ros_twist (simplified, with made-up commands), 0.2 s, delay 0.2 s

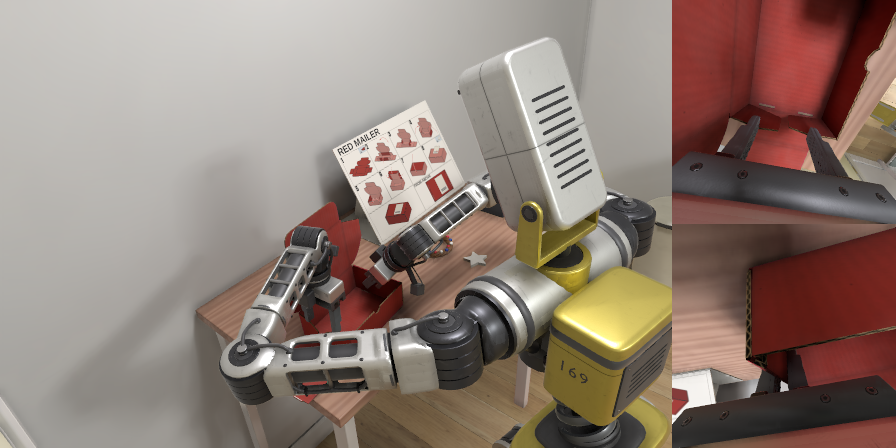R 488 43 40, 62 18 -76, -29 96 0, 10. L 412 229 77, 2 1 -100, -96 -28 -2, 65. Base. Camera -343 607 843, 73 -43 -53, -57 -81 -12

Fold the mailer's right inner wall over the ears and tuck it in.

right_twist: {linear: {x: 0.005, y: -0.003, z: -0.012}, angular: {x: 0.00, y: 0.04, z: -0.02}}
right_gripper: {position: 0.009}
left_twist: {linear: {x: 0.000, y: 0.000, z: 0.000}, angular: {x: 0.00, y: 0.00, z: 0.00}}
left_gripper: {position: 0.066}
cmd_vel: {linear: {x: 0.000, y: 0.000}, angular: {z: 0.00}}
